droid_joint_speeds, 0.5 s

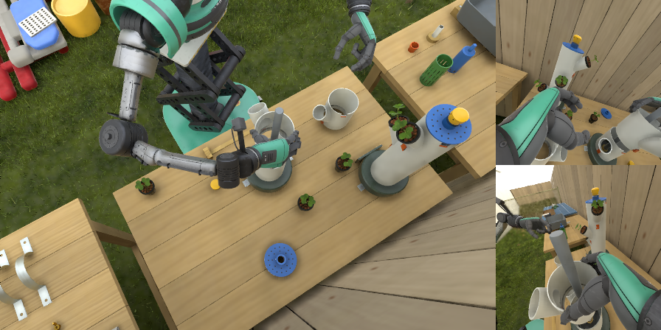R joints 28 64 -3 99 115 -78 6, 461 -275 339, -30 67 -68, 91 41 1, 96, tips 15 -12 123, 20 106 123, 3 103 126, -13 99 122, -28 98 106. L joints 45 31 -25 104 77 -61 45, 542 24 353, -18 -86 -49, -98 21 0, 46, tips 15 -16 124, 23 -77 125, 6 -77 125, -10 -40 66, -22 -39 60. Torso joints 245. Base. Camera 571 -629 1138, -16 29 -95, 88 48 0

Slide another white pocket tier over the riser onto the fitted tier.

[-0.07, -0.01, 0.02, 0.00, -0.01, 0.03, -0.04, 0.10, 0.000, 0.000, 0.000, 0.001, 0.003, 0.000, 0.000, 0.000, 0.000, 0.000, 0.000, 0.000, 0.000, 0.000, 0.000, 0.00, 0.00, 0.00, 0.00, 0.00, 0.00, 0.00, 0.53, 0.000, 0.000, 0.000, 0.000, 0.000, 0.000, 0.000, 0.000, 0.000, 0.000, 0.000, 0.000, 0.000, 0.000, 0.000, 0.000, 0.000, 0.000, 0.000]
